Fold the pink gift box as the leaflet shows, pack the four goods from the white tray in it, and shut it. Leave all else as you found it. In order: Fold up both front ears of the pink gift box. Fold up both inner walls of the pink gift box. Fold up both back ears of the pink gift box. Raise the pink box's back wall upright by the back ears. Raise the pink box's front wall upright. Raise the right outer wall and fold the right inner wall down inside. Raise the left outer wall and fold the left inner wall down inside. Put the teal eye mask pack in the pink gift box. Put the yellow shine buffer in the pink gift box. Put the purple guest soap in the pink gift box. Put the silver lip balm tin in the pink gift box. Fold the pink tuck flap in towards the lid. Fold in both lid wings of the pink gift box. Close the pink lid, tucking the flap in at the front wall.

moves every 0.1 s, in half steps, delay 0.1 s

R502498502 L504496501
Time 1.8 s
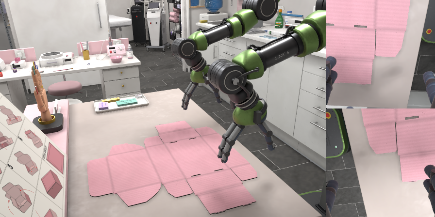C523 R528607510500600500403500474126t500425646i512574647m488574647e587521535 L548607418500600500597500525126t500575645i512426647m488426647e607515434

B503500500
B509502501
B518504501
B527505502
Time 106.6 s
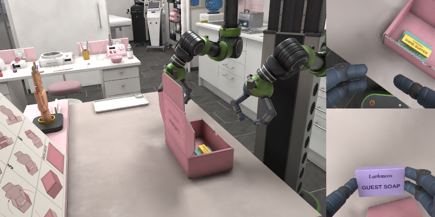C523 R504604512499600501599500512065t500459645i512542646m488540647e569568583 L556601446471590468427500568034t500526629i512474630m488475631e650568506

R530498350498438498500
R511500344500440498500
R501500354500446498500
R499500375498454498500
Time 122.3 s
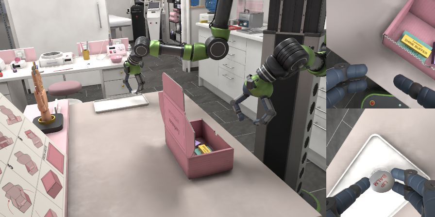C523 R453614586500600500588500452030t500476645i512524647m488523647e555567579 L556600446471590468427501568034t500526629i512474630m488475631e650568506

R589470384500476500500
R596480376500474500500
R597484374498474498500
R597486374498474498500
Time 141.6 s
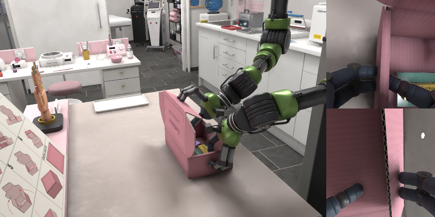C523 R502589457405488471511401503045t500468629i512531631m488531631e606556541 L524624427457590496475493596005t500510628i512488630m488489630e634556433

hold
Rm500495499
hold
R500500502 Lt500492495i500507497m500507497
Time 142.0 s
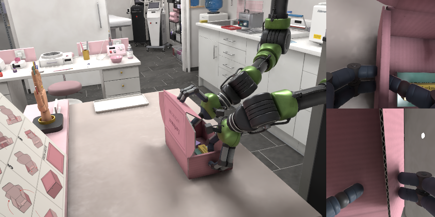C523 R502589457405488471511401503045t500468629i512530630m488530630e606556541 L524624427457590496475493596005t500510628i512488630m488489630e634556433

R506486501499502504500i500495499 Lt500497498i500503499m500503499
R513468501498502509500 Lt500501500i500499500m500499500
R524444507500502500500 Lt500502500i500498500m500498500
R536428517505500485500i500498499 Lt500503500i500496500m500496500
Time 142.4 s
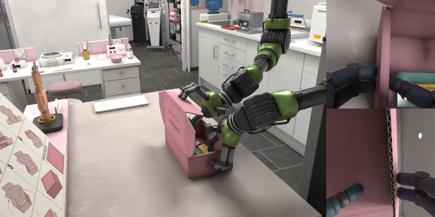C523 R503585457405486472514401504042t500468629i512527630m488527630e607556542 L524624428457590496475492596008t500512629i512487630m488488630e635556433

R549436534508500472500m500499500 L502502502t500504500i500495500m500496500
R557458553507500468500i500502501m500503501 L502498502t500514500i500488500m500488500
R555488566501500467500i500504501m500504501 L502488502t500518501i500485501m500485501
R544508568490500465500 L504476501498500502500t500514501m500487501
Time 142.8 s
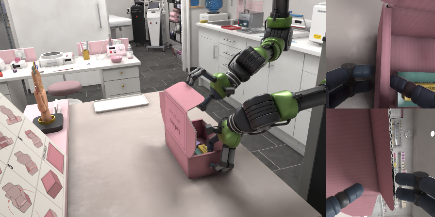C523 R512577465404505471495400500043t500468629i512528630m488529630e614555552 L525624428457590496475492596031t500525629i512477630m488477630e635556433

R521522559477502462500 L506460499499500504500
R500526547466504458500 L506448499499500506500i500497500
R488526538460504458500 L505440497498502509500
R485528536458506456500 L505440493496506511500
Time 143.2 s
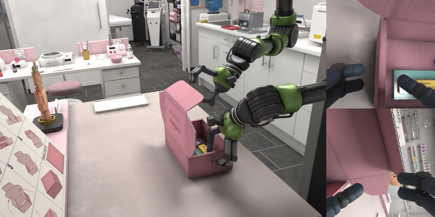C523 R514582474407523470471406518045t500468629i512530630m488530631e621553555 L525616427454589496476492597044t500531630i512470631m488470631e638556433

R485526536458506456500 L501446487496512517500
R487526536458504456500 L496454482497518523500
R487526536458504456500 L491460479496522528500
R485528536458504456500 L491466477496526528500
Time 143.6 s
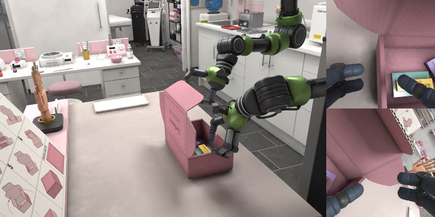C523 R511587481415539465448425541045t500468629i512530630m488530631e625553550 L524607425443582499486492599045t500531630i512470631m488470631e641556434

R485528536458504456500 L491470477496526528500
R483528534458504456500 L489472478496526528500
R481524533458504456500 L489470478496524528500
R477522528458506456500 L489470478494524528500
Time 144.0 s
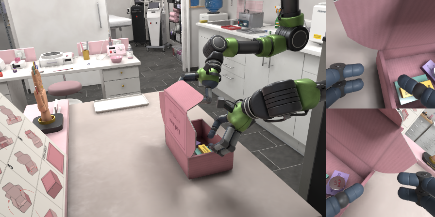C523 R508593487427551455433455559045t500468629i512530630m488530631e621554543 L522602421430571507503493600045t500531630i512470631m488470631e639556434

R464514514458506456500 L491470477494524528500
R451506501458504458500 L491472477496524528500
R449500493465502463500 L492476481497522523500
R459498491473502471500 L493482485498516517500
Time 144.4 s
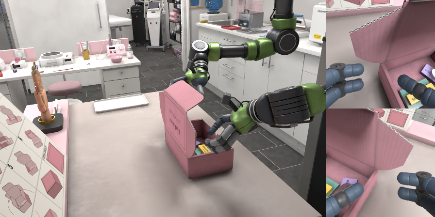C523 R501595488439555443427490568045t500468629i512530630m488530631e608556539 L520596417421559516519498598045t500531630i512470631m488470631e636556432

R476498493484502483500 L498490492498510511500
hold
hold
hold
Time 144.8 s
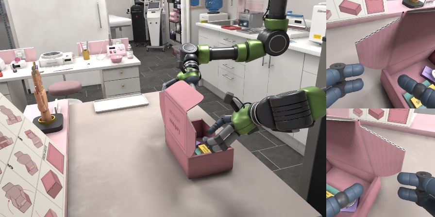C523 R498595487443556440427500569045t500468629i512530630m488530631e603556538 L519595416419555519523500597045t500531630i512470631m488470631e635556431

hold
hold
hold
R500500500 L500500500
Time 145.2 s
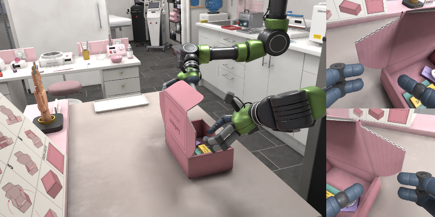C523 R498595486443556440427500569045t500468629i512530630m488530631e603556538 L519595416419555519523500597045t500531630i512470631m488470631e635556431

R502500500 L500500500
R502500500
hold
hold
R486500503500492502500 L492498490498506500500
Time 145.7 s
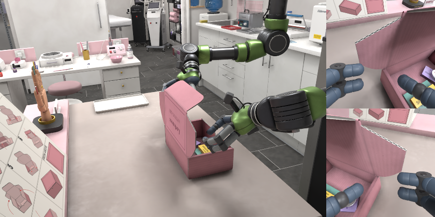C523 R498595486443556440427500569045t500468629i512530630m488530631e603556538 L519595416419555519523500597045t500531630i512470631m488470631e634556431

R470500505501484504500 L481498480497514503500
R455500500500480502500 L466498475498518502500
R451500492500482500500 L458498478498518500500
R454498488500488500500 L456498485
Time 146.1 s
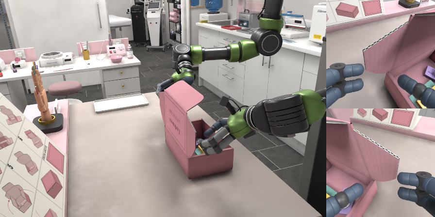C523 R491595486449555434421499561045t500468629i512530630m488530631e592555538 L514595412421555526532501595045t500531630i512470631m488470631e626555425

R464498483 L460496495
R478496476 L469496507500500500500
R490496472500504500500 L475496518500496500500
R503498467500510500500 L484498528500490500500
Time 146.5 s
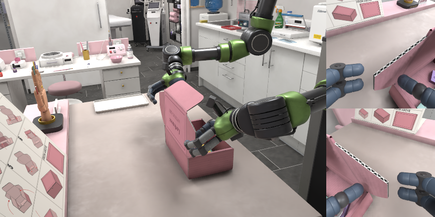C523 R486595482450555433420499559045t500468629i512530630m488530631e585554537 L507595413421555527533501594045t500531630i512470631m488470631e620553423

R509498467500514500500 L489498533500486500500
R516498470498520500500 L495498532500480502500
R517498476498524500500 L500498529502476502500
R515496484497526497500 L505496521504474499500
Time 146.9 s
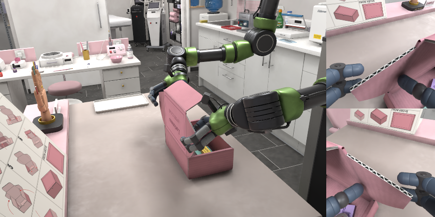C523 R487595477443555439427499568045t500468629i512530630m488530631e591555536 L505595418419555518523501597045t500531630i512470631m488470631e625555427

R511494494496528493500 L507494513507472496500
R510490498492530492500 L506490509512472497500
R512488497488530490500 L508488508516470498500
R513486495485532489500 L506486511518468500500
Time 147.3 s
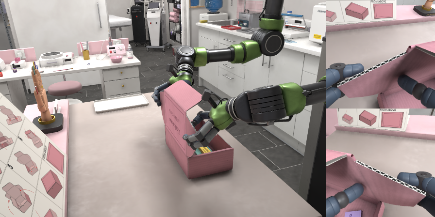C523 R489594476436556448440506580045t500469629i512530630m488531631e598556537 L506594420417556508505495600045t500532630i512470631m488469631e631556430

R513484493483532489500 L507484513520468500500
R514486489481530490500 L505486515521470502500
R513490487479526490500m500497499 L504490520523474503500
R513492485475518491500 L502492520526480507500m500504499
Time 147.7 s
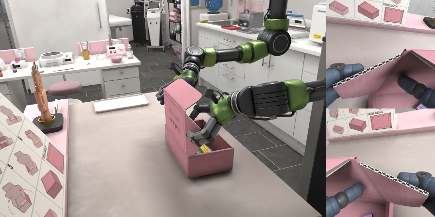C523 R491592474430555454456518588046t500469629i512530630m488534631e605556538 L507592422417555499487482598047t500531629i512470631m488466632e637556433

R511494483475514491500m500495499 L500494520526486507500m500505498
R511496483481510490500m500495499 L498498519521490502500
R509500484491508488500t500499501m500494499 L500502518515492495500m500506498
R509504486497504484500 L500504518512496489500
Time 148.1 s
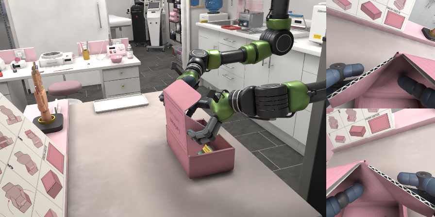C523 R492591472430554453464530588046t500469629i512530630m488533631e606556539 L506591424416554500481470593046t500531629i512470631m488467631e638556433

R509506486498502482500m500493498 L500506518511498485500m500507498
R509508486500498482500 L498506517511504485500
R507508484500494482500m500492498 L495506515511506485500t500501500
R505506485499492486500 L495506513508508488500m500507499
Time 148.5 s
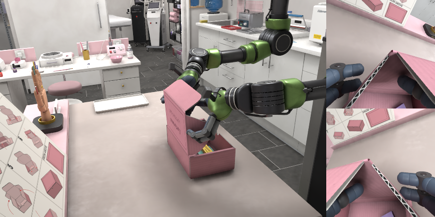C523 R493592470437561452467535588046t500468630i512530630m488532630e604556538 L506592427421561505478465591046t500531629i512470631m488468630e636556433

R503504487500490492500t500499500 L497504513505508493500m500508499
R504502489499492496500m500493499 L496502511502508498500
R504500489500492498500t500500499m500492499 L498500511502508500500
L498500509
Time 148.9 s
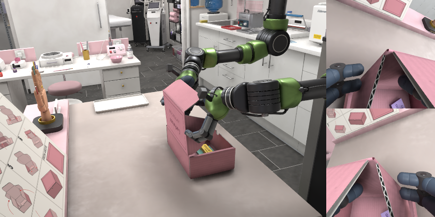C523 R493593468441563450465536586047t500468630i512530630m488532630e602556538 L505593429423564509481464591046t500532629i512470631m488468630e634556432

R503502493500496500500 L499502506500504500500m500508500
R503502495500492500500m500491499 L501502506500508500500m500509499
R505502497500486498500 L501502506502514500500
R506500499500478498500m500491499 L503500505502522498500
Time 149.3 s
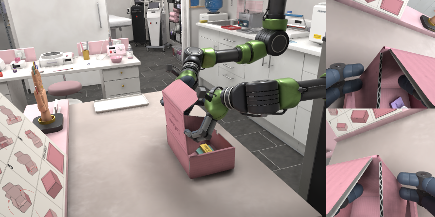C523 R494593467444564447461536585046t500468629i512530630m488531630e600556537 L505593429424564513485464592046t500532629i512470631m488469630e632556431

R506500499499472496500 L503500505502528498500m500508499
R506500499499468496500 L503500505502530498500
R506500499499468496500 L505500505503532497500m500508499
R508500498500472498500 L505500505503528497500
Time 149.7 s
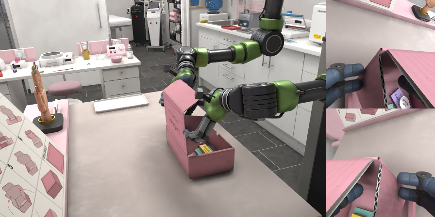C523 R495593468455565439448537577045t500468629i512530630m488531631e594555536 L506593430428565526500463593046t500532629i512470631m488469631e627555429

R507500496500478498500 L505500505502522498500
R505500497500486498500 L504500507502514498500
hold
hold
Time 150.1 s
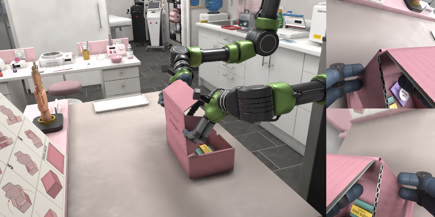C523 R495593468462566435441537572046t500468629i512530630m488531630e590555535 L507593430432566532508463592046t500532629i512469631m488468631e623554427

hold
R509502496497498507500 L506502507498502509500
R516504497495498515500m500491498 L510504510495502515500m500509498
R525506501491498525500 L519508512493502526500
R529508502489498533500 L526510515491502533500m500510498
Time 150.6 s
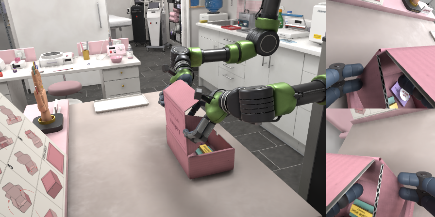C523 R496593468458563434439535571046t500468629i512530630m488531630e594555536 L508593430429563531510465593046t500532629i512469631m488469631e626555428

R533512503488498538500m500490499 L530512516490502539500
R534514505486498540500i500500501 L530514516488502539500
R531518503488496538500 L528518516488506539500
R529520504490492537500 L528520514488510538500
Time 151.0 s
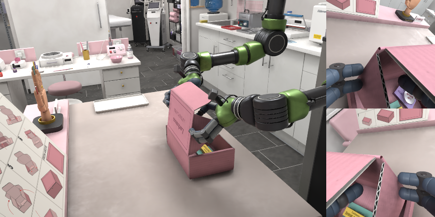C523 R501594469446547430432525569046t500468629i512531631m488531630e603556538 L512594432416547528517475595046t500532629i512469631m488469630e635556432

R528520504492486537500 L525520513485514536500m500510499
R526522505494482538500 L525522511483516533500
R526522505496482538500 L525522511483518533500
R526524505498482537500i500499499 L525524511480518531500m500508499
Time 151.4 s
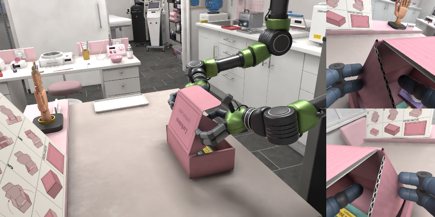C523 R505597471442531425423511563046t500468629i512531631m488530630e605556538 L516597432410532530528490595046t500532629i512469631m488470630e637556433

R526526505496486538500 L523524511483514534500i500502499
R525528503492492539500 L521526512483508536500
R523530503490496539500 L519530512486504538500i500503500m500506500
R521532502490498539500 L519532512488502538500
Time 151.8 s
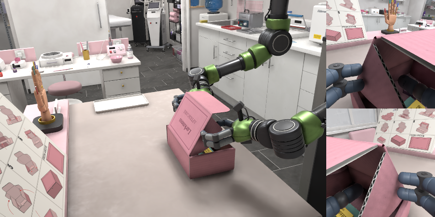C523 R508601472441515420419494558045t500468629i512531630m488529630e605556539 L520601433407516533534507594045t500532629i512468630m488472630e637556433

R518528500491500533500i500498500m500493499 L515530511489502533500m500505500
R514524499493500524500m500494499 L510524510491500525500m500504500
R507510496498498509500 L504510507498502509500
R501496496501496494500m500495499 L497494505503502493500i500504500m500503500
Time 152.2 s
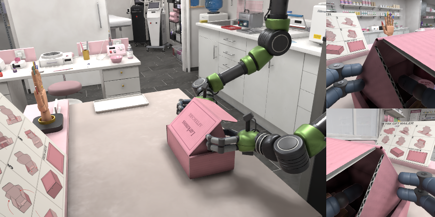C523 R511605473439501420422482559045t500468629i512531630m488529630e604556538 L523604434405501532532518593045t500532629i512468631m488472630e636556432

R494482493505496478500 L491482504508504480500
R490474492508496470500 L486474503510504471500m500502500
R488472492509498465500m500496500 L484472503511504467500
R488474492509500465500m500496500 L484474502513502464500m500502500
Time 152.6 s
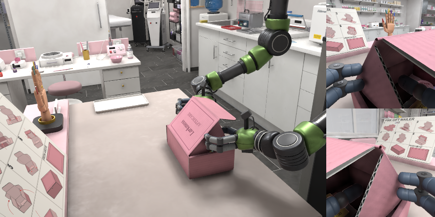C523 R509602472441511420419490558045t500468629i512531631m488529630e605556538 L521602434406510533534510594046t500532629i512468631m488471630e637556432

R490478492508500470500m500497500 L486480503512500471500i500505499m500502500
R494484491505500476500 L491484504509500477500
R496490493i500497500m500497500 L495490505i500506498m500501500
Rm500497500
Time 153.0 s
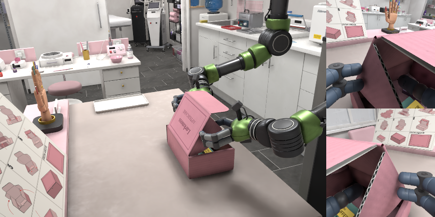C523 R507599472443525422419502559045t500468629i512532631m488529630e605556538 L519599433409524533534498594046t500532629i512468631m488471630e637556432

R503496495 Lm500501501
Ri500496499m500497500 L501498506500502500500i500507498
Rm500497500 Lm500501501
hold
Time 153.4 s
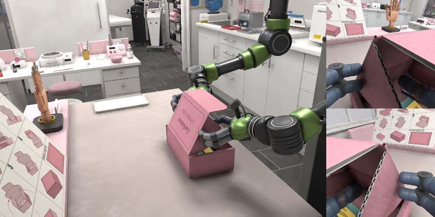C523 R507599472443525422420503559046t500468629i512532631m488530630e605556538 L518599433409525533534497594046t500532629i512468631m488470630e637556432

R503498497500498500500m500498500 L501500504i500508497m500501501
R502500500 L502500502m500500501
R501500504i500495498 L503500497
R498498511 L506500490
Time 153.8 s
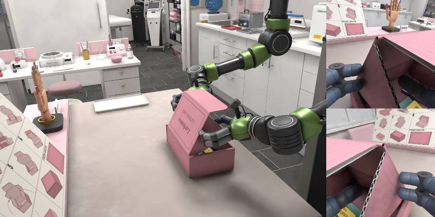C523 R507599472443526422420503559046t500468629i512531631m488530630e605556538 L518599433409526533534497594045t500532629i512470630m488470630e637556432

R497498515 L507500486500500500500
R501504514498506500500m500500501 L510504488502494502500i500503500
R506510511496516499500i500502501m500502500 L511508495502484502500i500497502m500499500
R516516507496528499500i500503501 L517516502504472501500i500495502
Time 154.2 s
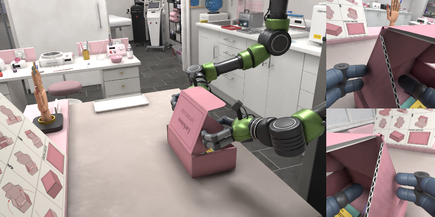C523 R506599474442525423421503561043t500468629i512527629m488529631e606556539 L519599431409525532532497595042t500532629i512475629m488470631e638556433

R522518507493536497500 L522518507506464501500
R533520511495538495500 L535520509508462500500i500497501
R543518517496534493500 L545520509508464498500
R557512524500524490500 L559512509507476492500
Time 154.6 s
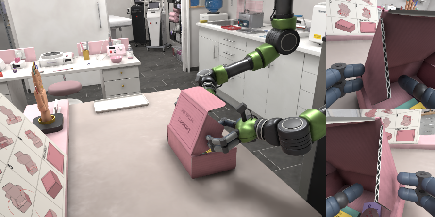C523 R509602475429524433433507574045t500468629i512530630m488530630e614556540 L522602431404524516514493599045t500532629i512471630m488469631e646556437

R564506531501512487500 L570506511505488487500i500499500
R561500527503504487500 L566500510503496487500
R548498522502500489500 L553498509504500489500
R529498512 L532498507
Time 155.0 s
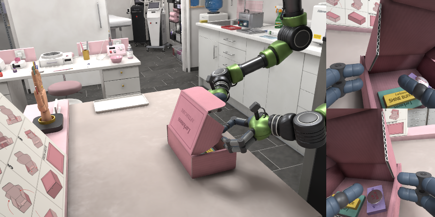C523 R519604480425530441442511580045t500468629i512530630m488530630e627553543 L533604433405530506503490599046t500532629i512470631m488469631e659554442

hold
R504500501 L502500502500500500500
hold
hold
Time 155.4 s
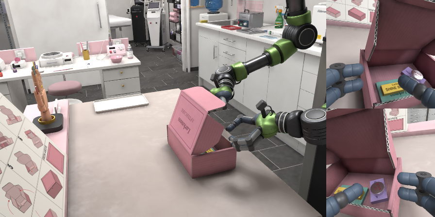C523 R523604482426532441442512580045t500468629i512530630m488530630e631552543 L537604434406533507503488599046t500532629i512469631m488469631e662553443

R515494505501498496500 L506494480503500493500
R532488507503494493500 L511486457507502484500
R556478512504490489500 L510476424512502471500
R568470512506484489500 L504470405516504460500
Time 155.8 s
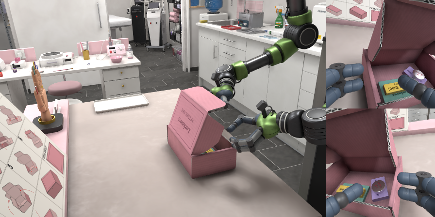C523 R525603482427534440441513580045t500468629i512530630m488530630e633552544 L538603430407536508503487599046t500532629i512469631m488469631e661553444

R559456499514476497500 L480470410519504449500
R540444485525468511500 L453472426522504442500
R519438473534462523500 L428474444521502438500
R505438468537460529500 L416476455521502438500
